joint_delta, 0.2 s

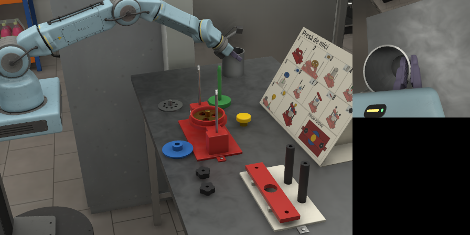R joints -6 69 7 52 139 -16 50, 887 103 78, 75 1 -66, 0 -100 -1, 8. Torso joints 528. Base. Camera 301 -1507 736, 17 86 -47, 97 -22 -5

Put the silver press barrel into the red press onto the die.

R502495505502501496498493
